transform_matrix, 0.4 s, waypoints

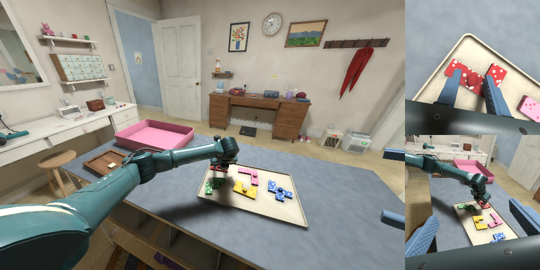R 363 -176 324, 39 88 -28, 88 -28 38, 110. L 615 163 35, 44 25 -86, 49 -87 0, 35. Base. Camera 113 36 488, 80 35 -48, 40 -92 0
right matrix: -0.255 0.884 0.392 0.363 0.391 -0.276 0.878 -0.176 0.884 0.377 -0.275 0.324; gripper: 0.110
left matrix: 0.748 0.495 0.442 0.615 0.425 -0.869 0.254 0.163 0.509 -0.002 -0.861 0.035; gripper: 0.035
base: 0.000 0.000 0.000

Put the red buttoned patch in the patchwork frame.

right matrix: -0.255 0.884 0.392 0.363 0.392 -0.276 0.878 -0.176 0.884 0.377 -0.276 0.324
left matrix: 0.748 0.495 0.443 0.616 0.425 -0.869 0.253 0.163 0.510 -0.001 -0.860 0.035; gripper: 0.010
